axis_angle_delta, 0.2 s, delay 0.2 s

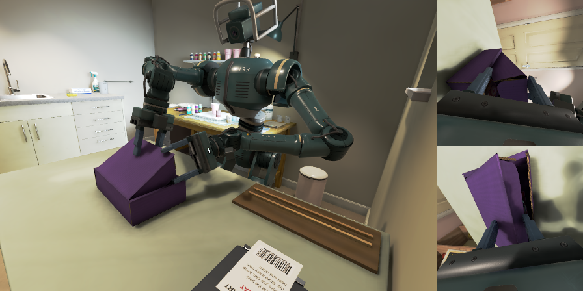R 566 44 122, 29 0 -96, -96 4 -29, 52. L 562 150 113, 96 -22 -18, 9 -38 92, 74. Base. Camera 864 557 342, -73 -60 -32, -65 76 4

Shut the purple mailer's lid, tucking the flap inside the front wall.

right position: 0.3 0.1 -0.2; rotation: -0.90 0.43 -0.03 0.2; gripper: 4.9
left position: 0.3 0.1 -0.2; rotation: -0.03 0.99 0.17 0.2; gripper: 7.4
base: 0.0 0.0 0.0
